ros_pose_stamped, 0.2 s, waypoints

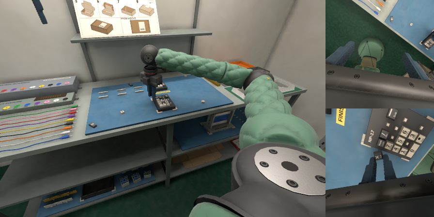R 660 -422 73, -1 0 -100, -97 -23 1, 17. L 641 -27 436, 0 0 -100, 0 -100 0, 110. Base. Camera 128 -59 462, 62 -51 -60, -64 -77 0
right_pose: {position: {x: 0.6601, y: -0.4225, z: 0.0734}, orientation: {x: 0.783, y: -0.622, z: -0.003, w: 0.001}}
right_gripper: {position: 0.0168}
left_pose: {position: {x: 0.6406, y: -0.0269, z: 0.4362}, orientation: {x: 1.000, y: 0.001, z: 0.001, w: 0.001}}
left_gripper: {position: 0.1100}
base: {forward: 0.0000, left: 0.0000, turn_left: 0.000}

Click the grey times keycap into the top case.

right_pose: {position: {x: 0.6509, y: -0.4612, z: 0.0708}, orientation: {x: 0.651, y: -0.759, z: -0.001, w: 0.000}}
right_gripper: {position: 0.0120}
left_pose: {position: {x: 0.6403, y: -0.0271, z: 0.4362}, orientation: {x: 1.000, y: 0.000, z: 0.001, w: 0.001}}
